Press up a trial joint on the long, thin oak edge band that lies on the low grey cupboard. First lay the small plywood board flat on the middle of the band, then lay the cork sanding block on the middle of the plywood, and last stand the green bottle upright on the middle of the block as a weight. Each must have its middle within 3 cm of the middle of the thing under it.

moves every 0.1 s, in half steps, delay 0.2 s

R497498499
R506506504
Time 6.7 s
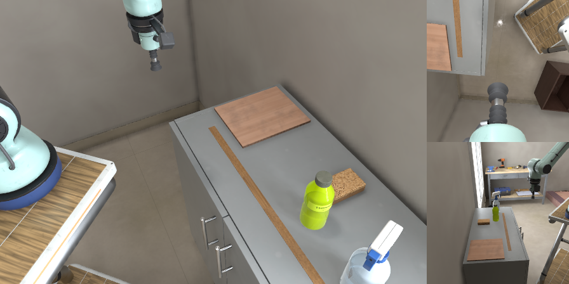C546 R463604408500600500429500430040e397495377

R518516513
R533532526
R546544538
R555554546
R560558548
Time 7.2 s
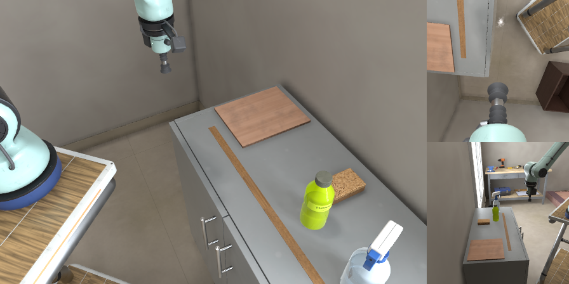C546 R469609412500600500429500430040e403497382

R563558549
R561558550
R559558551
R561558550
R561558550
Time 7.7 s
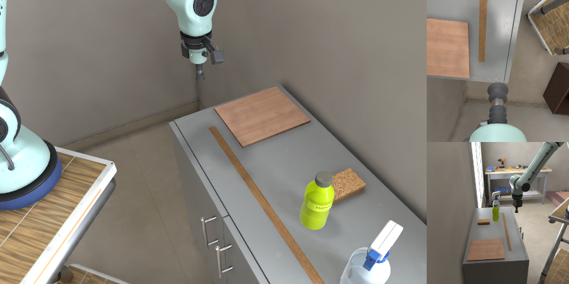C546 R487626426500600499429499430040e425507400

R560558548
R560558548
R561558550
R561558550
R560558548
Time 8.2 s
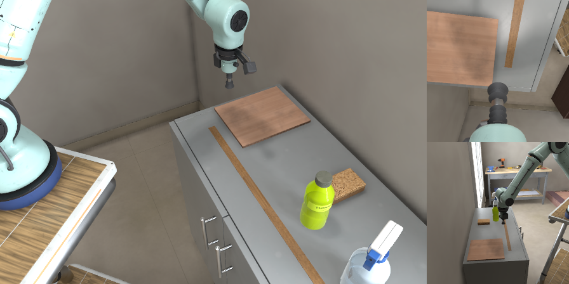C546 R505643441500600499429499430040e443524414

R559558549
R557560549
R552564543
R546568536502500499500
R530560523
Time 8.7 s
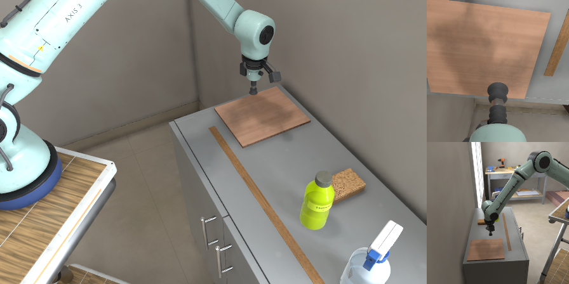C546 R522661455500600499429499430040e458546423

R512546510
R501526504
hold
hold
hold
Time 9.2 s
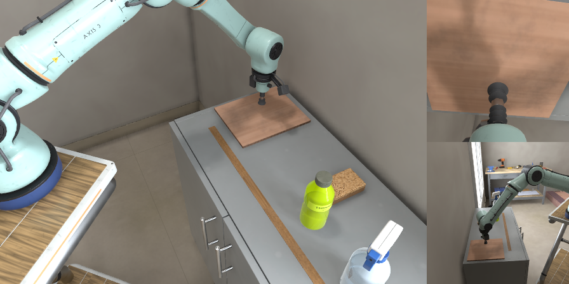C546 R528674460500600500429500429040e465563427

hold
hold
R495494498
hold
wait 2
R500518500500500500460
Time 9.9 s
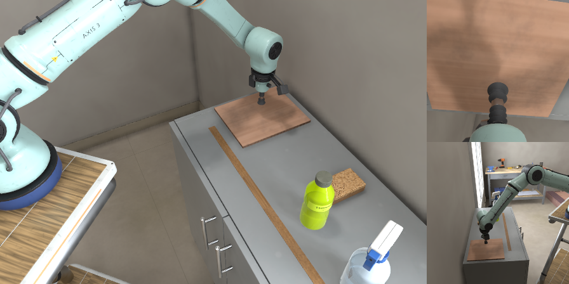C546 R527674459500600500429500429040e464562427

R500538500
R500544500
R498540501
R498530501
R497520499
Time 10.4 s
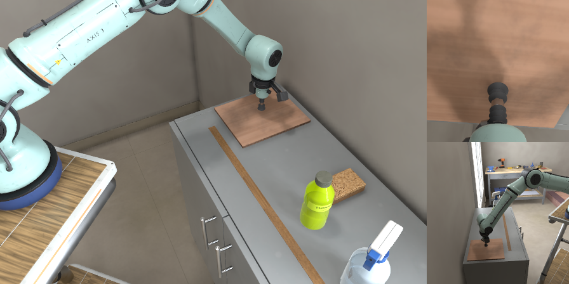C546 R528681460500600500429500429000e466568428

R497510499
hold
hold
R497484499
R499468498
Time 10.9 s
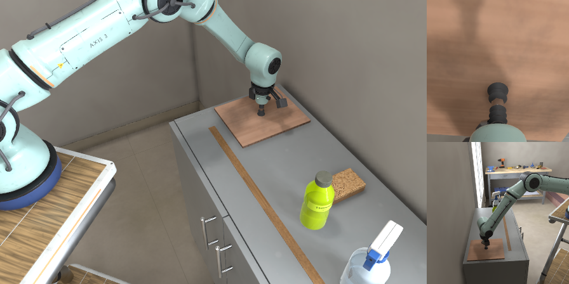C546 R528686460500600500429500429000e467572428

R500456496e489470500
R497456493
R496470495
hold
R499496498
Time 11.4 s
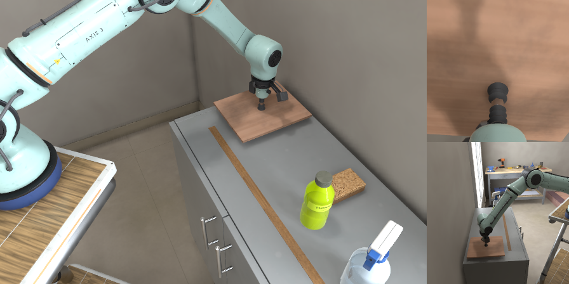C546 R527679459500600500429500429000e465566428

hold
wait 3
R500496500
hold
R499496498
hold
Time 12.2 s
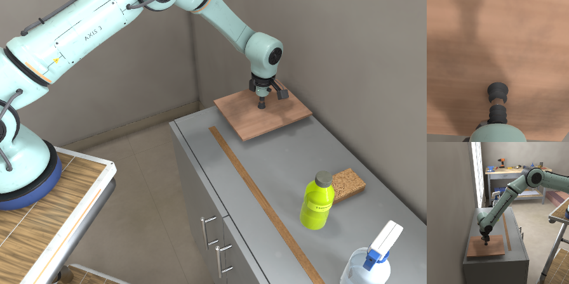C546 R528678459500600500429500429000e465565428

hold
R496494478
R491490454
R487486430500498500500
R484484412500496500500
R483484397500496500500
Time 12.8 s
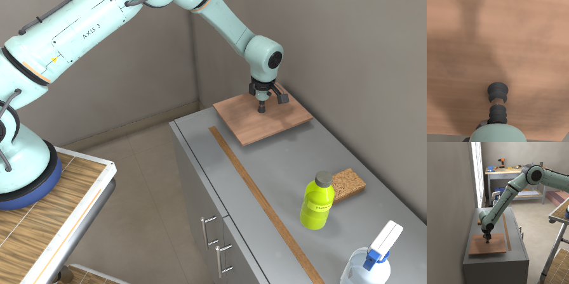C546 R527677452500600500429500429000e465562425

R482484394
R482482394500496500500
R483482396
R483484396498496501500
R482486394498496501500
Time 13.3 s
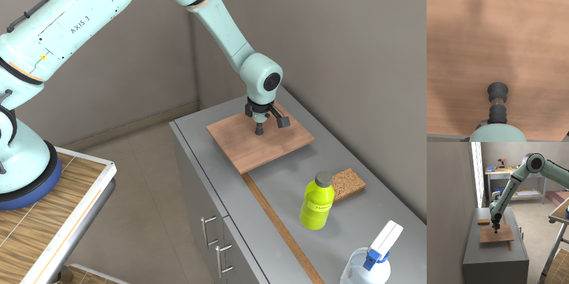C546 R522673423500600500432501427000e467549412

R482490394500496500500
R483500396
R485524407500498500500
R487546424
R491550454500498500500
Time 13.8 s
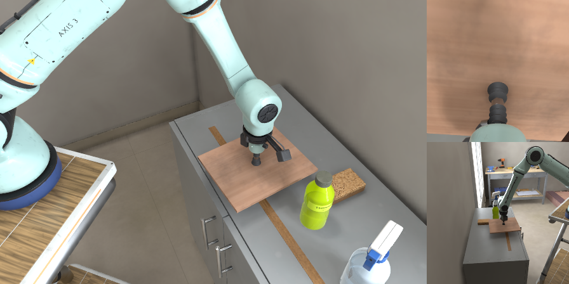C546 R518673394500600500434500424000e469542395

R496546482
R499534496
R497518499
R497506499
hold
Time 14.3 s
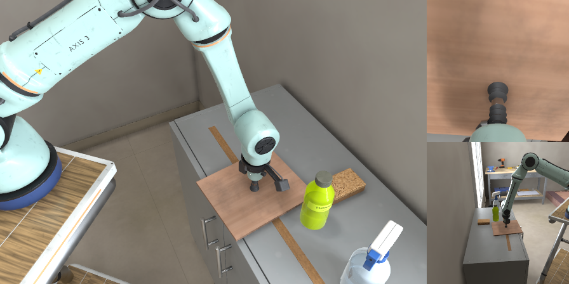C546 R516685386500600500436500424000e476550389

hold
R497502499500500500530
hold
hold
hold
hold
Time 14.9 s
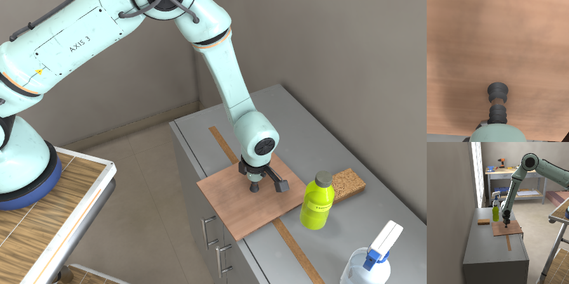C546 R516686386500600500436500424040e476551390

hold
R498490501
R498474501e491484503
R497452499e481466501
R497426499
R504408499
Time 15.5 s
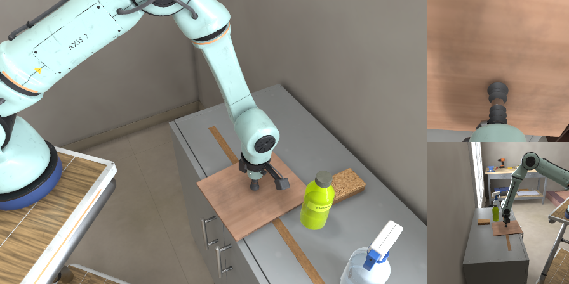C546 R516682386500600500436500424040e475549390

R516400498
R540416498
R573446496
R597470496
R603482496
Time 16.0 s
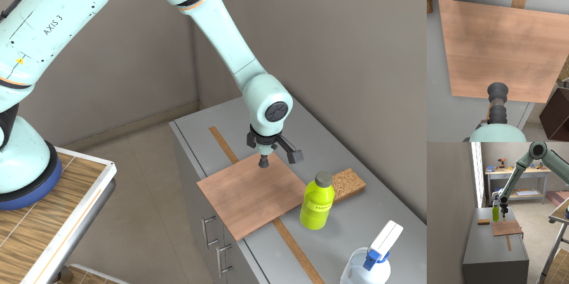C546 R524660386500600500436500424040e467534385

R603486496
R603488496
R603492496e543576495
R606496497
R588516497
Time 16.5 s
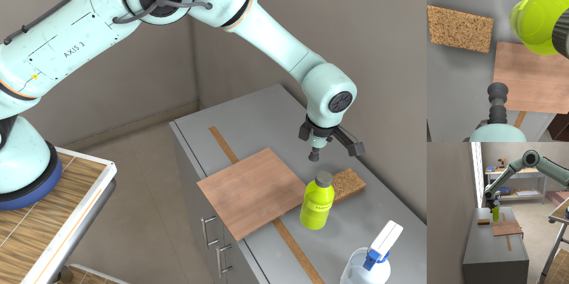C546 R553656385500600500435500424040e476548380

R560550495
R533564496
R513554500
R500532500
hold
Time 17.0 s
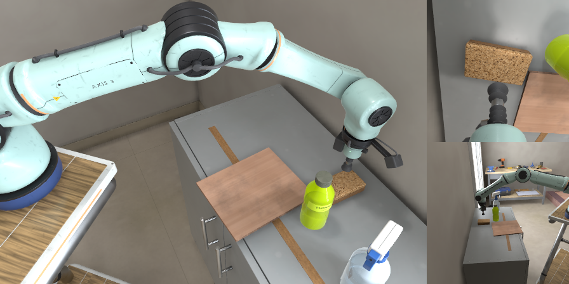C546 R571667384499600500435500424040e487573380

R497500499
hold
hold
R498516501500500500460
R496536501
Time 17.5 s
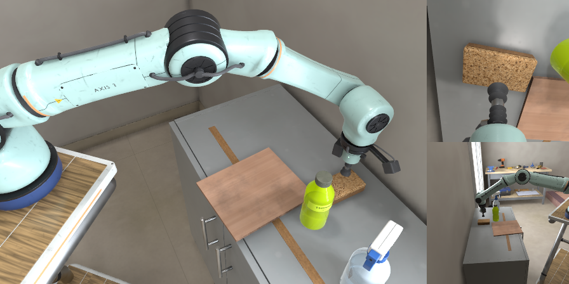C546 R571670384500600500435500424040e487577380

R496540501
R497536499
R497530499
R497520499
hold
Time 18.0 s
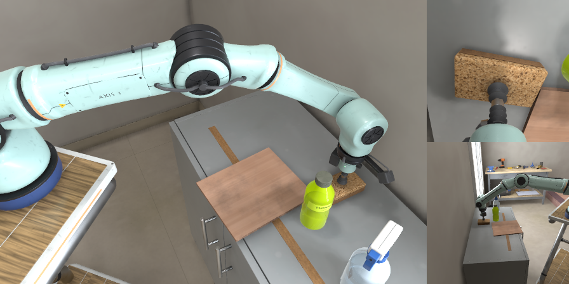C546 R571680385500600500436500424000e488584381

R497504499
hold
hold
R497486499
R497470499
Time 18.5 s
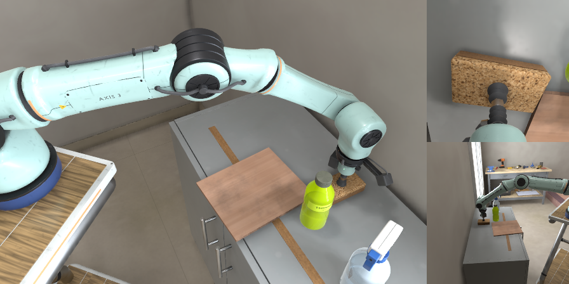C546 R571681385500600500436500424000e489586381

R498458501
R496460501
R496472501
hold
hold
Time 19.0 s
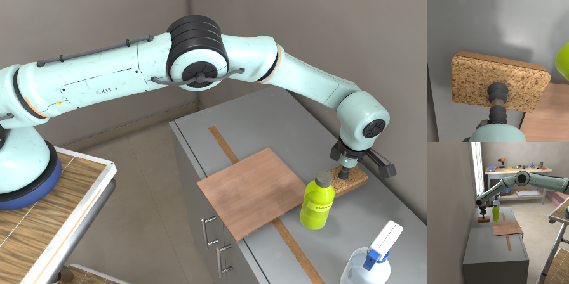C546 R571673385500600500435500424000e488580380

hold
R485494512
R467490527
R452486543
R437484555
R425482558
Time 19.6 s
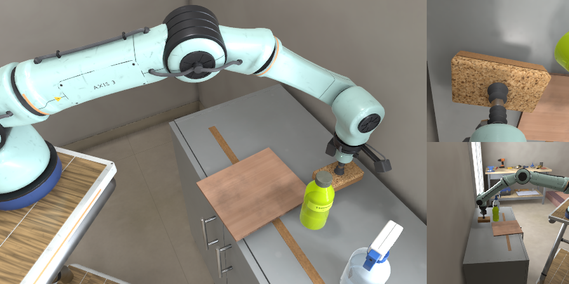C546 R568672388500600500436500424000e486574382

R417480552
R411478535
R406476516
R408476487
R412480464e463436497
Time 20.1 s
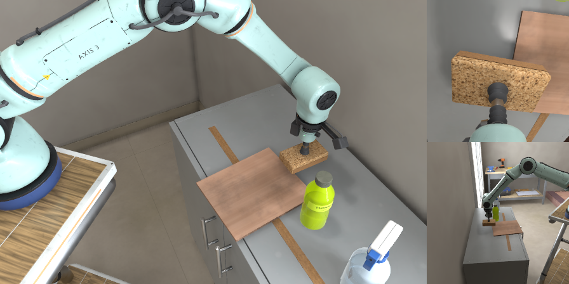C546 R547668402500600500435500424000e478554391

R418488445e470448488
R423500437
R437526445
R452550458
R474554476
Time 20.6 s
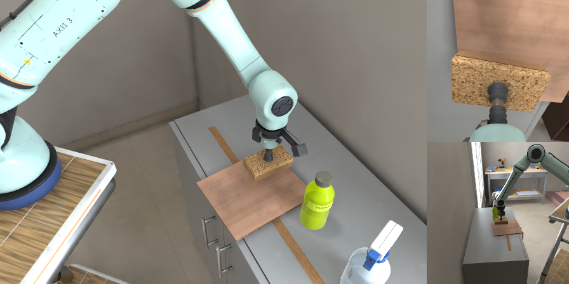C546 R523664392500600500435500424000e468538390

R490546491
R497532497
R499518498
R498508501
hold
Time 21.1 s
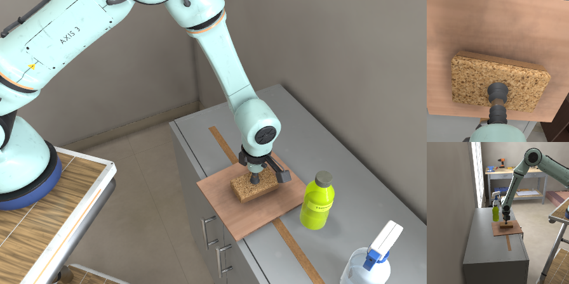C546 R517677386500600500435500424000e473544389

hold
R500500500500500500530
hold
hold
R497500499
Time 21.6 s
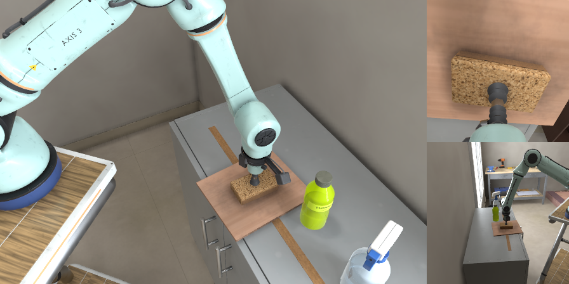C546 R517678386500600500435500424000e473545389

R497496499
R497482499
R497466499499500498500
R499452498497500491500
R501442497490500480500
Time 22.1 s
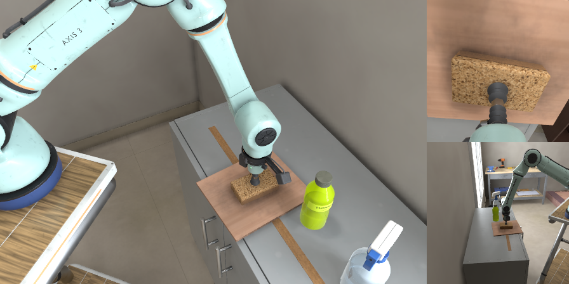C546 R517677386500600500435500424040e473544389

R500444496486500473500
R502448493484500470500
R507450491483500466500
R510452488483500466500
R513456484483500466500
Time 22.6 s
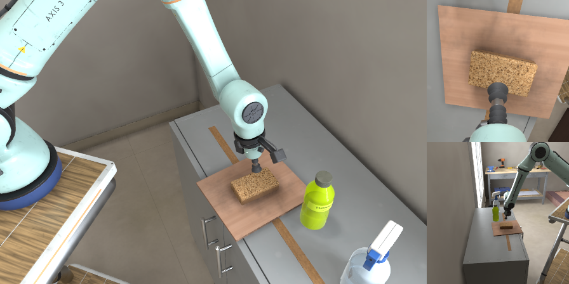C546 R517663385519598491436505423040e461534403

R518458480483500466500
R523462476483500466500
R526468473481500466500
R528474472481500466500
R531478469482500464500e488586571
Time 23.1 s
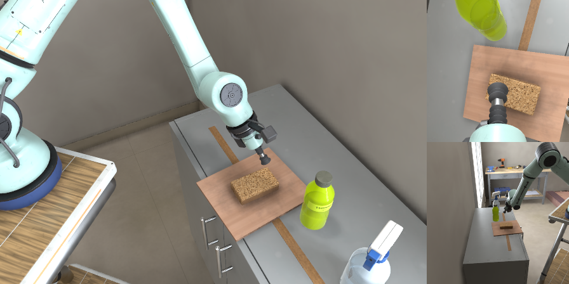C546 R522652380549584476439513422040e448540429

R535486468482500464500e496600563
R536496472484500468500
R532506477487500475500
R527510481491500482500
R515508488
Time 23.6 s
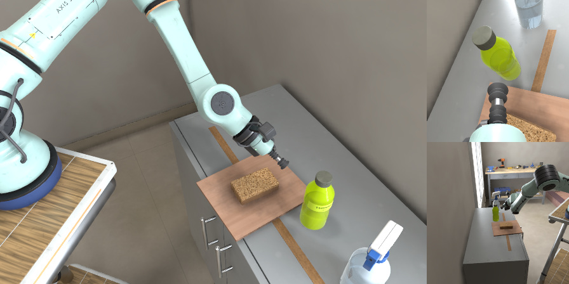C546 R532647373572560464444519419040e445564447

R502502495499500496500
hold
hold
hold
hold
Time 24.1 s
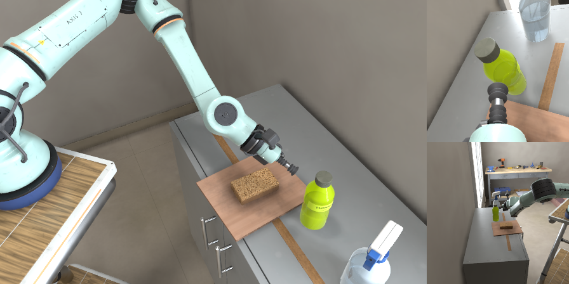C546 R536649370577552462446520418040e446576450

R510506492
R522514485500500500460
R528518483
R528518483
R520512486
R512508491
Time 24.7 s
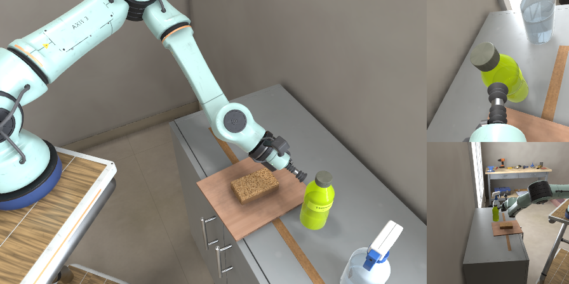C546 R542653368577552462446520418000e451579448

R509504495
R508504493
hold
hold
hold
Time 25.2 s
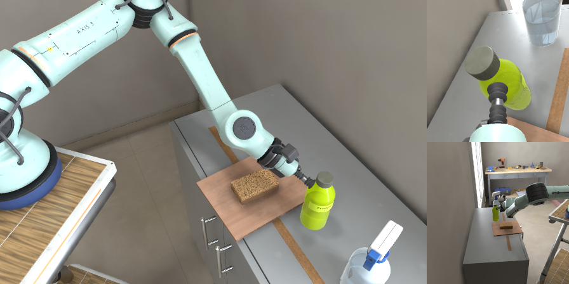C546 R545655366577551462446520418000e454583445

R499490498
R499480498
R497468499
R496462501
R494466502500502500500
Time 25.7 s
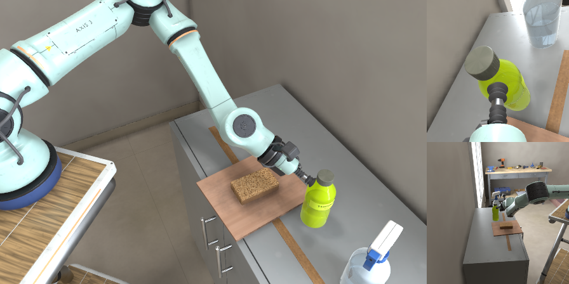C546 R545653366577552462446520418000e454581445

R493474503
R494484502
hold
hold
hold
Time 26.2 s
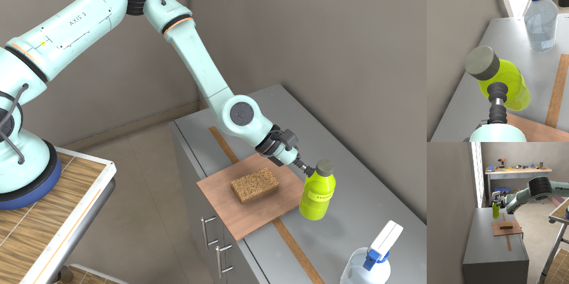C546 R544646367576552461445520419000e452575446

R487494505
R472488517500502500500
R457482529500506500500
R443480536500508500500
R431478545497508499500
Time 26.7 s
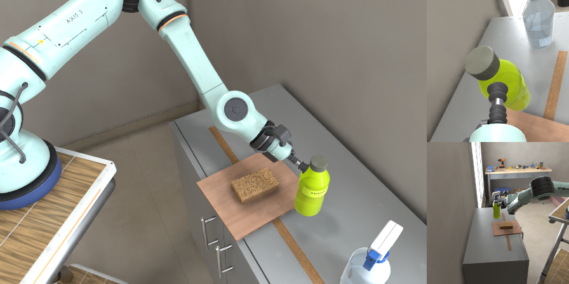C546 R540645369576552460444520419000e449574448

R423476552497508499500
R421480553498510501500
R426486549498510501500
R440500539
R457512527498504501500
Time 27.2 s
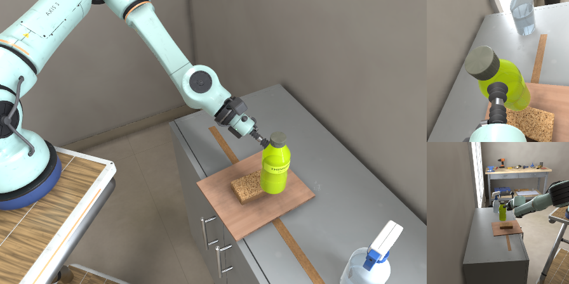C546 R520640383573551454438519424000e425574462

R475518513
R489520506
R498520501
R502516499
R501508497
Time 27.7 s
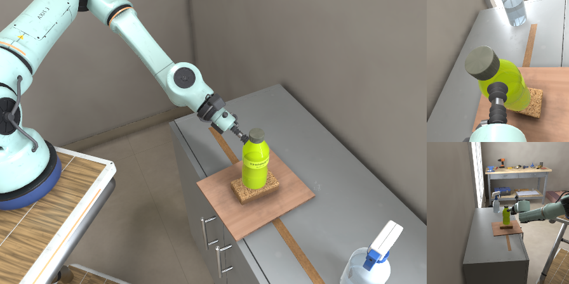C546 R511644389571551451436518425000e412581468

hold
hold
R501502497500500500530
hold
hold
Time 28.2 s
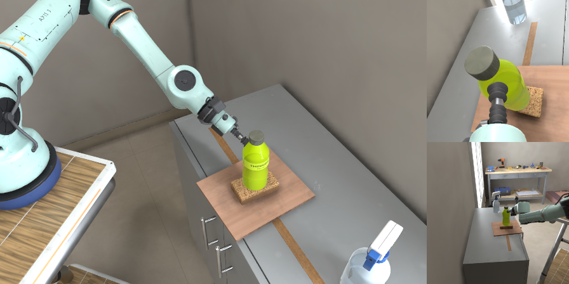C546 R512646389571550451436518425000e412583468

hold
R496498500
R489492504
R480482510
R465468521
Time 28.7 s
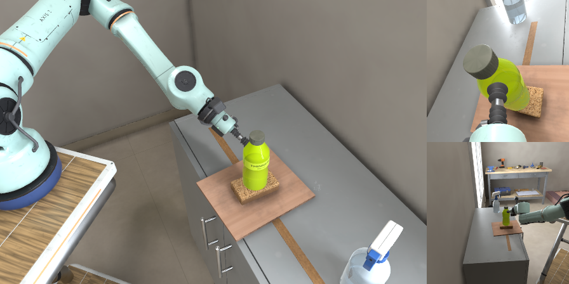C546 R511646389571550451436518425040e411583468

R452456531
R446446533
R449440530
R462448523
R476462515
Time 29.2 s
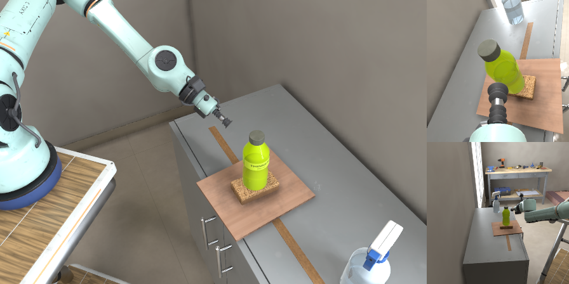C546 R500635397571550452436518425040e396576470

R489480504
R496494500
hold
hold
hold
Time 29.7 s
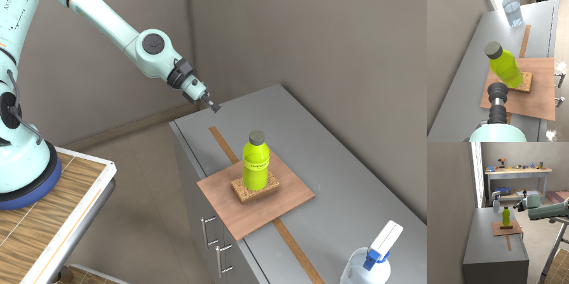C546 R495628400571550451436518425040e386571469

R499498498
hold
hold
hold
hold
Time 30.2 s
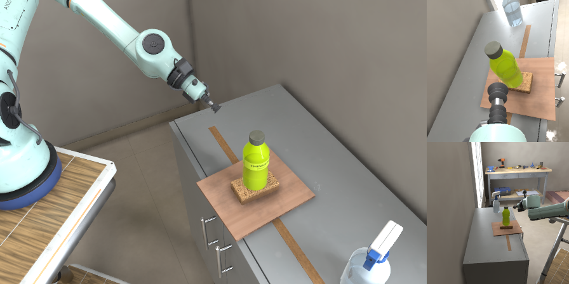C546 R496628400571550451436518425040e385571469

hold
hold
hold
hold
hold
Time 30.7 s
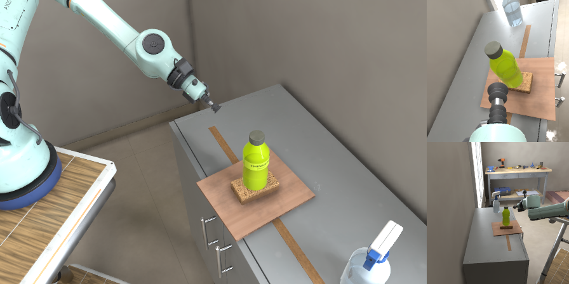C546 R496628400571550451436518425040e385571469

done
